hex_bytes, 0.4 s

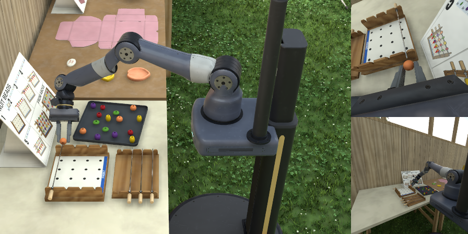R -411 1323 1603, 1 70 -71, -100 0 -2, 26. Base. Camera 1376, 1 60 80, 100 -2 0

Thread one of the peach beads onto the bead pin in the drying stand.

8477FD833800800800FFF800800800
